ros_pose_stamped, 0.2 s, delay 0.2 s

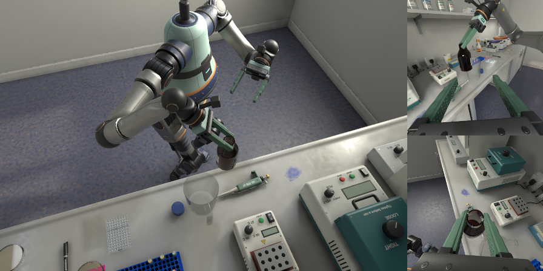R 410 -381 1189, 67 23 -71, 35 -94 3, 37. L 365 -148 1154, -4 -97 -24, -100 4 1, 80. Camera 551 -821 1891, -26 50 -83, 89 46 0
right_pose: {position: {x: 0.4100, y: -0.3806, z: 1.1888}, orientation: {x: -0.910, y: -0.169, z: -0.376, w: 0.054}}
right_gripper: {position: 0.0368}
left_pose: {position: {x: 0.3655, y: -0.1479, z: 1.1540}, orientation: {x: 0.548, y: -0.565, z: 0.427, w: 0.446}}
left_gripper: {position: 0.0800}

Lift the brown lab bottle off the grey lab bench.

right_pose: {position: {x: 0.3873, y: -0.2942, z: 1.1526}, orientation: {x: -0.894, y: -0.234, z: -0.372, w: 0.085}}
right_gripper: {position: 0.0002}
left_pose: {position: {x: 0.3844, y: -0.1921, z: 1.1003}, orientation: {x: 0.538, y: -0.590, z: 0.403, w: 0.446}}
